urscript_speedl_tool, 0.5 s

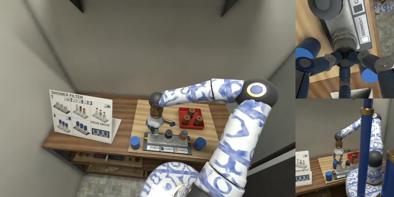R 39 665 374, -1 100 0, -80 0 -60, 12, tips 0 -13 146, 12 7 146, -13 7 146. Base. Head 5 47. Camera 820, 0 73 68, 100 0 0

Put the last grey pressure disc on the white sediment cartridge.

speedl(in_tool([0.000, 0.000, -0.005, 0.00, 0.00, 0.00]), a=5)
rq_move(209)
set_thumb([0.000, -0.018, 0.000])
set_index([0.019, 0.009, 0.001])
set_middle([-0.019, 0.010, 0.001])
set_base([0.000, 0.000, 0.000])
set_head([0.00, 0.00])
